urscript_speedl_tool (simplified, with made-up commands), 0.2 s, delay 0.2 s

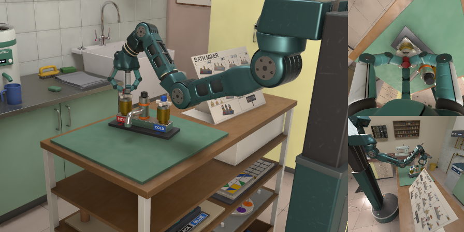R -165 430 1368, -4 100 2, 96 4 -28, 19, tips 0 -18 134, 15 9 135, -16 9 136. Base. Camera 568, 1 35 94, 100 -4 0

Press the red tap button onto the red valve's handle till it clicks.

speedl(in_tool([-0.049, -0.045, -0.073, 0.00, 0.00, -0.09]), a=5)
rq_move(211)
set_thumb([0.000, -0.002, 0.006])
set_index([0.008, 0.007, 0.000])
set_middle([-0.008, 0.004, 0.000])
set_base([0.000, 0.000, 0.00])
